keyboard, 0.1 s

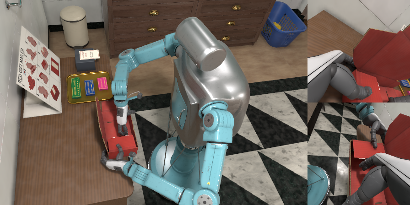R -23 1158 775, 35 90 27, -30 38 -88, 96, tips 15 -12 123, 21 106 124, 4 106 125. L -98 1169 628, -21 27 94, 90 -33 30, 50, tips 18 -15 124, 21 -78 125, 4 -82 125. Base. Camera 1234, 7 78 62, 100 -8 0

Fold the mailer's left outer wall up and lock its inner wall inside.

R> r9 s2 k1 q1 j1 x10 thumb 0 6 -1 index 0 -6 0 middle 0 -6 0 L> x2
